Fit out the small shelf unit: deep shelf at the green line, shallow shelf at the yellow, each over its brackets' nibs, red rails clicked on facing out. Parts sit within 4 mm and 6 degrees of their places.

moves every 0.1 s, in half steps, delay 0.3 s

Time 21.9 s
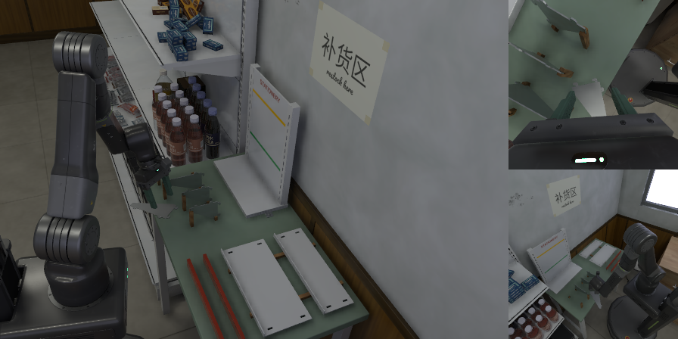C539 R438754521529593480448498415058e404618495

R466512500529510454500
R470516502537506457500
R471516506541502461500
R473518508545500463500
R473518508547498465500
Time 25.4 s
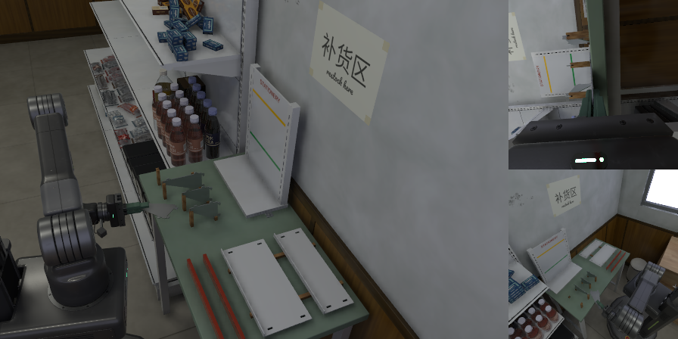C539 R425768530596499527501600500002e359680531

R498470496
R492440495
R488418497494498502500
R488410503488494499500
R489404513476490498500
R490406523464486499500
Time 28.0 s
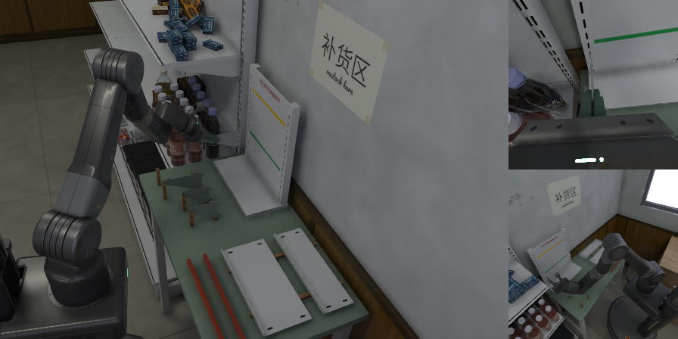C539 R480738590569564533541503409002e421633510

hold
hold
hold
hold
R498498498
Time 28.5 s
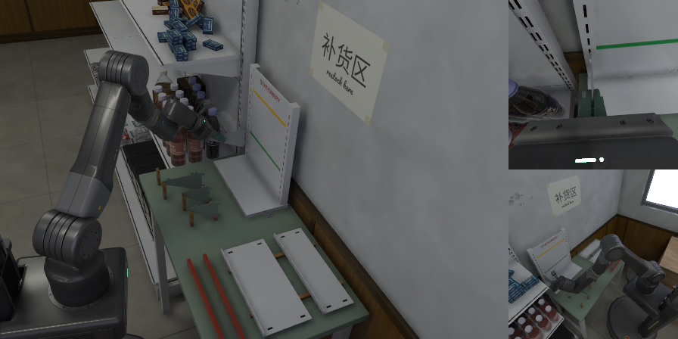C539 R484738592569565532542499409002e423636512

hold
R498498498
R498498498
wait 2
R502496500
R506496502502500500500
R508496503
R510496503
R510496503
R510498503
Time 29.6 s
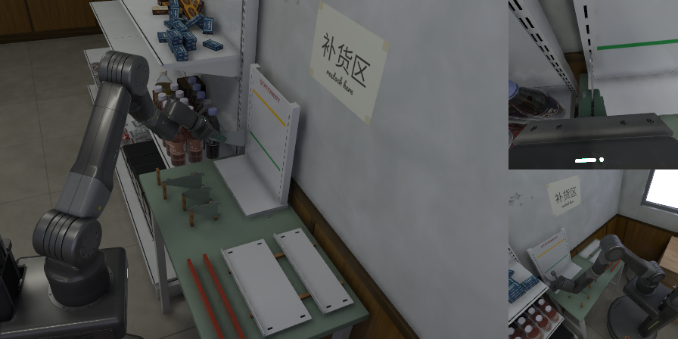C539 R485738592569565532542500409002e423636513

R508498503
R506502500
R502506498
R500508498
R500510498
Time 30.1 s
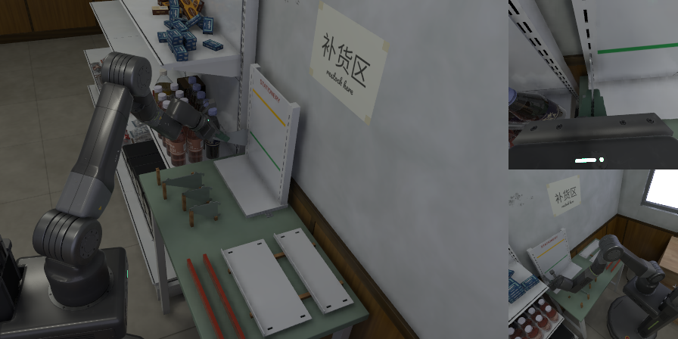C539 R487738594569565532542500409002e425637513

R500506498
R500506498
R498504496
R496502496
R494500496
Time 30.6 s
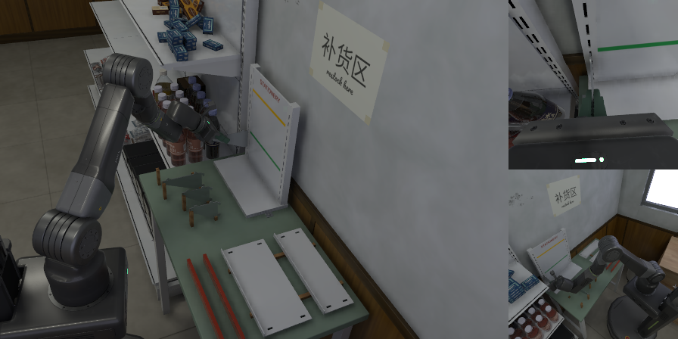C539 R487740594570564532542500409002e425639514

hold
hold
R498498498500500500500
hold
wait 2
R498498498500500500538
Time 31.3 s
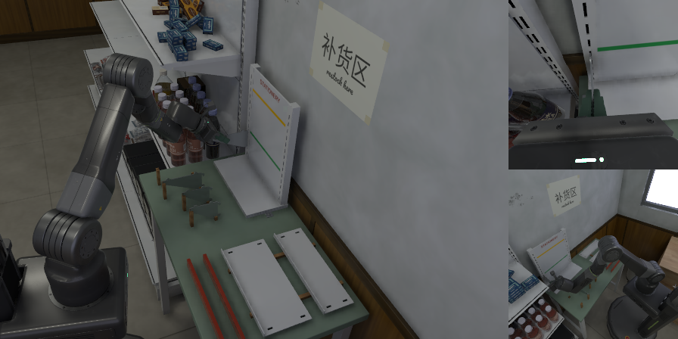C539 R487740594570564532542500409002e425639514

hold
hold
hold
hold
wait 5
R496492496
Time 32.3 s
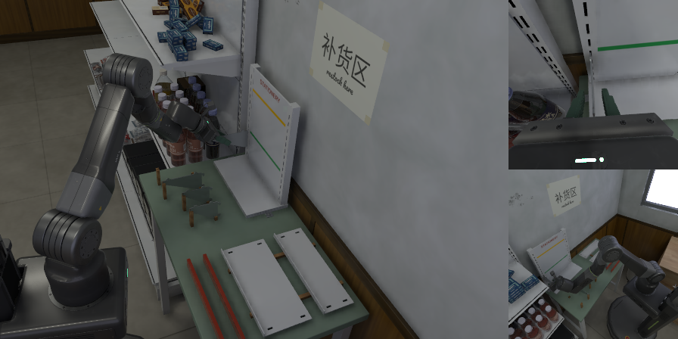C539 R487740594570564532542500409032e425639514

R483470489500500502500
R467446482
R456428477
R450430468
R449456452
R447488436
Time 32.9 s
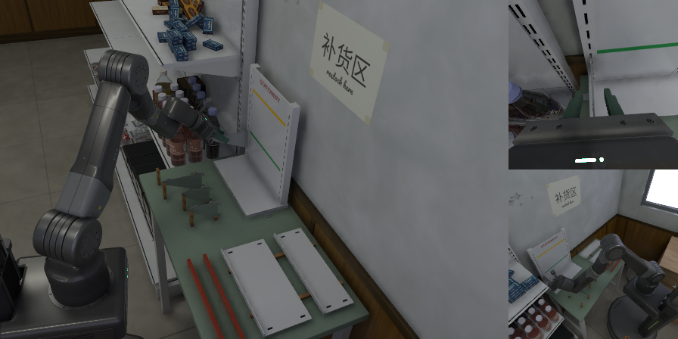C539 R484735592569565532542500409040e422634511

R442510422
R436518413
R436520409
R434522409500500500500
R435524407
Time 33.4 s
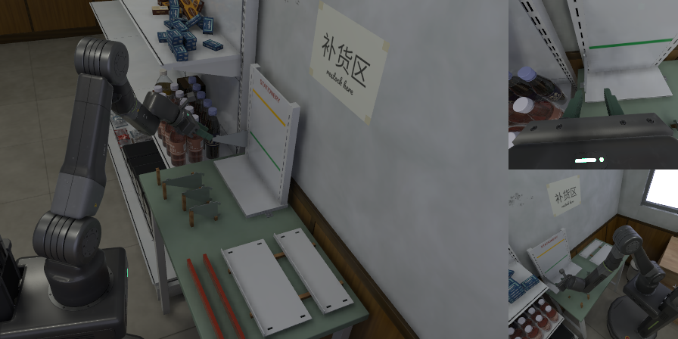C539 R470726578569564532542500409040e414622499

R436524409
R446528420
R459534435
R483538465
R501538490
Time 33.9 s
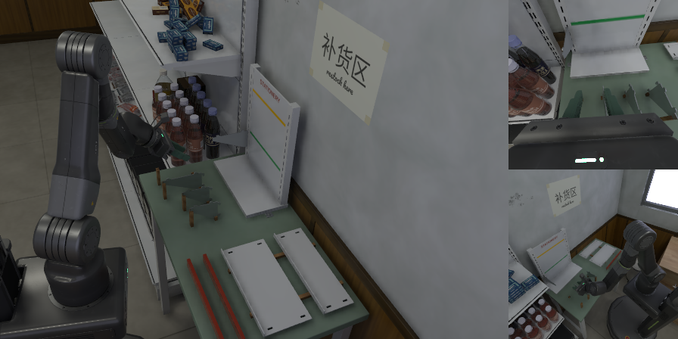C539 R452732554570564533542500409040e408616491

R506524500
hold
hold
hold
hold
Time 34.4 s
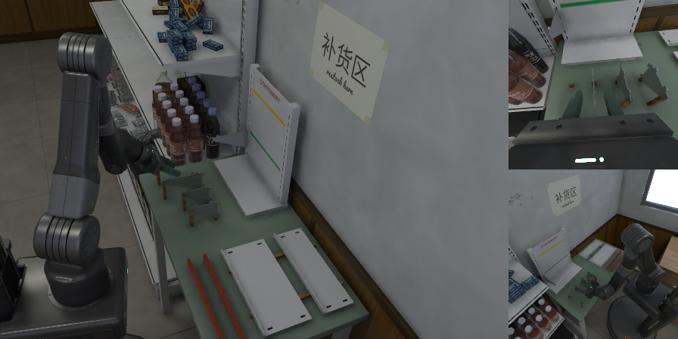C539 R448741546569564532542500409040e407618495

R502500498
hold
R502500498
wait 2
R502502498
R508522503
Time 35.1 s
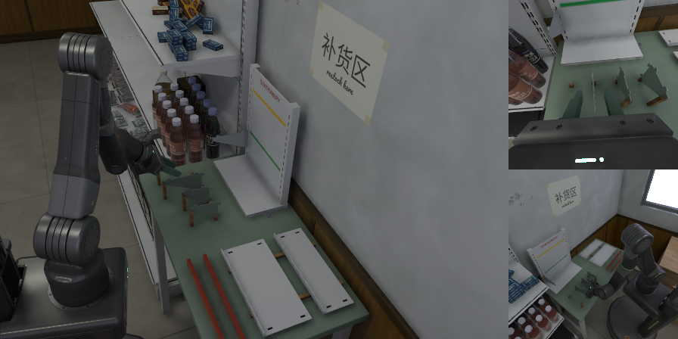C539 R448741546569564532542500409040e408618495

R516544505
R520556507
R522554508
R520544505
R514530505
R506514502
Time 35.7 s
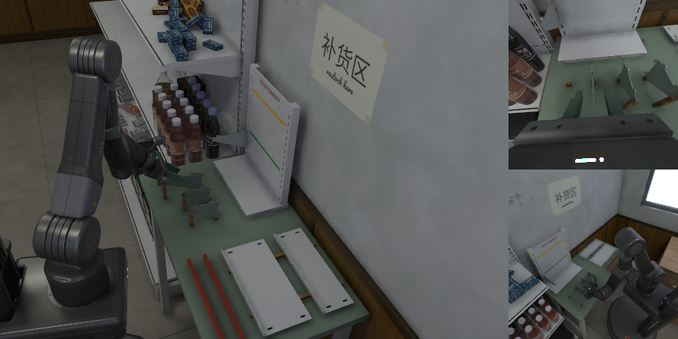C539 R451749548569564532542500409040e412624502

hold
hold
R500498498500500500460
hold
hold
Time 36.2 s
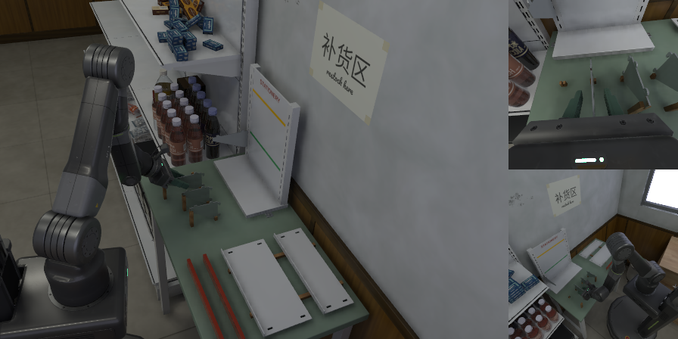C539 R454756549569564532542500409040e416630508

hold
hold
hold
R500494498
R502472498
R506448496
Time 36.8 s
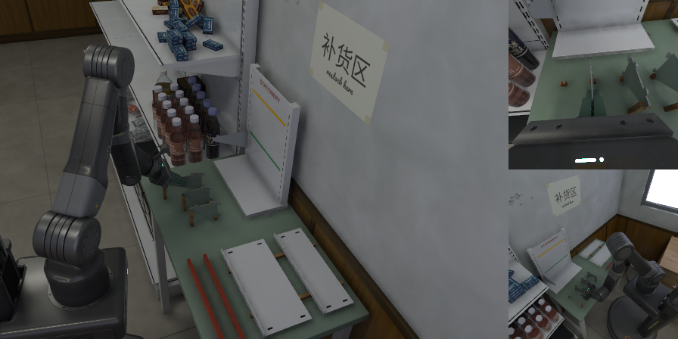C539 R454756549569564532542500409002e416630508

R523432494
R543430493
R565438491
R579450486
R590464475
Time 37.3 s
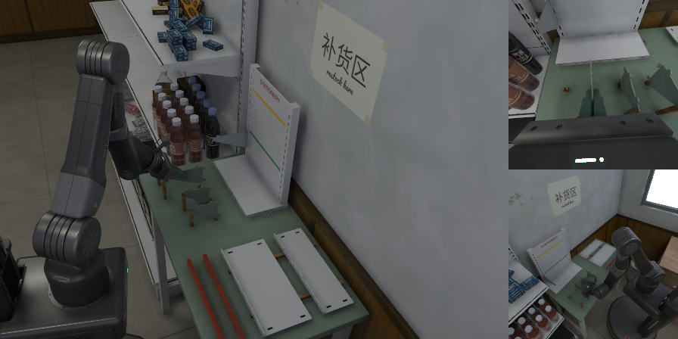C539 R456747549569565532542500409002e415623500

R593476465
R592488455
R588498448500500498500
R584504444
R584508444
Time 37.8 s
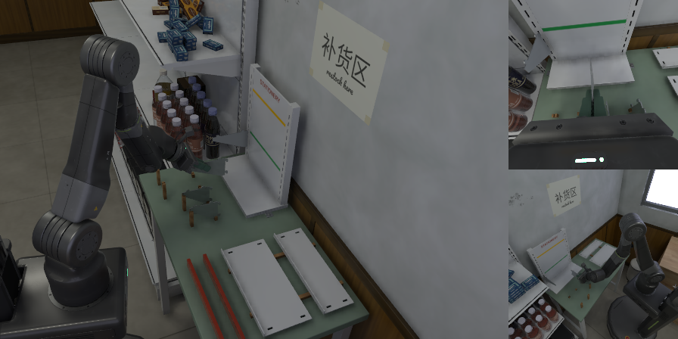C539 R477735544569565532542500409002e426616486

R586510448
R589512456
R584508482
R574504505
R555502518
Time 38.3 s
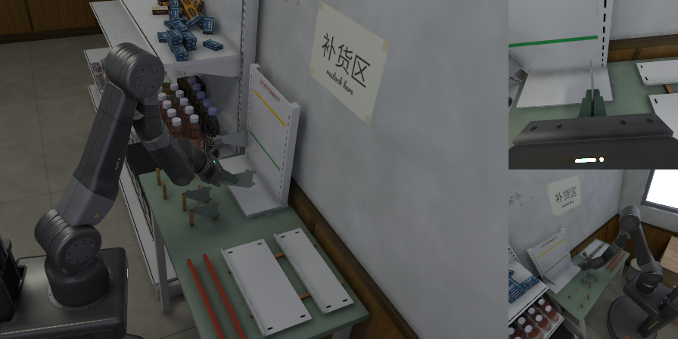C539 R500737530570564532542500409002e442617475

R537500515
R518498507
hold
hold
hold
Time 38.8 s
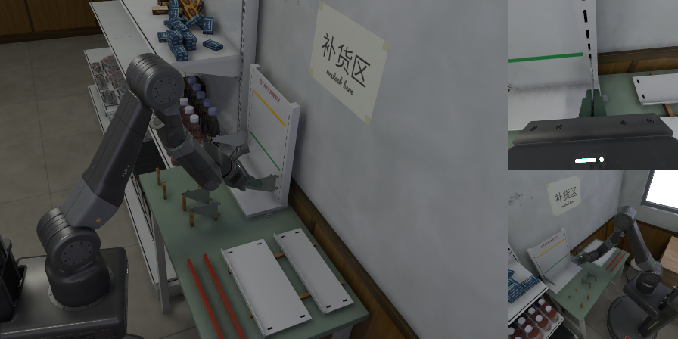C539 R517739530570564532542500409002e451621474

hold
hold
R496498498
hold
R496496498
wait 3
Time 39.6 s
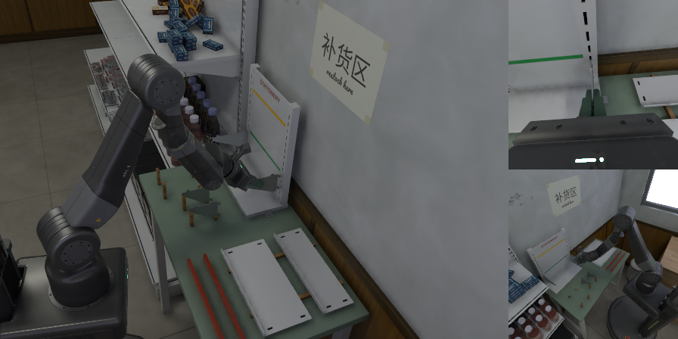C539 R518739531570564532542500409002e452621474

R500498498
R504498500
R508498503
R510498505
R510496503
R510496503502500500500
